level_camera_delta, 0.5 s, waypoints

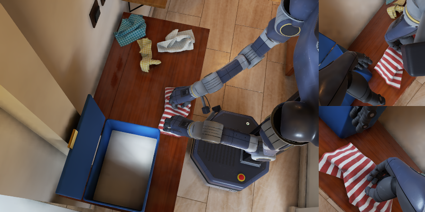R 116 1192 480, 0 100 1, -100 0 -3, 13, tips 15 33 124, 21 61 125, 4 60 125, -13 61 121, -28 63 109. L 109 1115 346, 0 100 0, 84 0 -55, 88, tips 15 4 125, 21 -99 125, 4 -98 126, -13 -99 121, -28 -99 105. Base. Camera 1233, 2 93 37, 100 -2 0

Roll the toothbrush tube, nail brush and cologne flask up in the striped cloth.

R489501502500500500501t500500501i500500500m500501501r500501501l500500500 L500500500500500500501t500501500i500500500m500500500r500501500l500500500 B500500500
